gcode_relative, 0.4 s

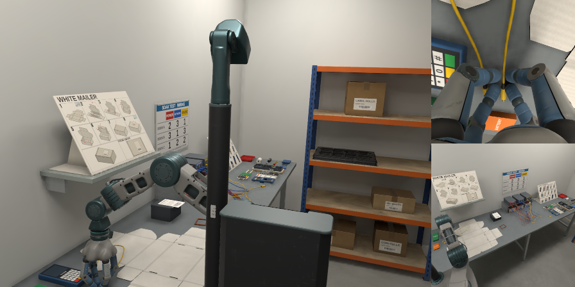R 49 613 19, -8 -2 -100, -47 -88 6, 17, tips 0 -18 157, 18 0 157, 0 18 158, -19 0 157. Base. Camera -843 -116 731, 92 34 -20, 35 -94 3

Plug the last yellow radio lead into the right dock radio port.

G91 G1 X0.5 Y0.2 Z4.4 A0.0 B0.0 C0.0 S5.8
M100 (thumb) 0.0 5.8 -0.3
M100 (index) -6.1 0.0 -0.2
M100 (middle) 0.0 -7.2 -0.2
M100 (ring) 5.3 0.0 -0.1
